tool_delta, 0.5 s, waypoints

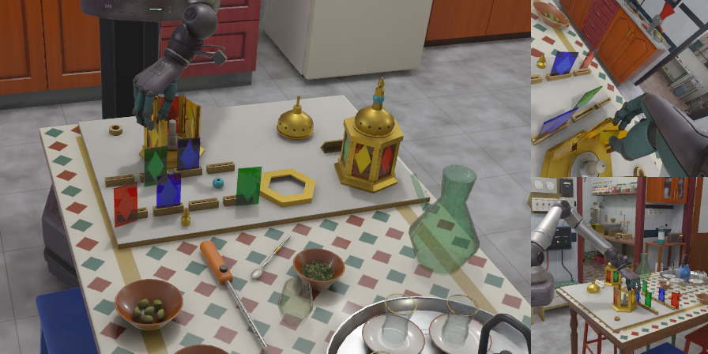R -171 921 1578, -8 100 -5, -70 -10 -71, 16, tips 15 31 124, 24 63 125, 7 62 126, -10 41 62, -22 40 57. Camera 1039, 4 55 83, 100 -8 0

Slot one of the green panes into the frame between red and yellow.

R520503437500502485501i500501500m500500500r500500503l501500502
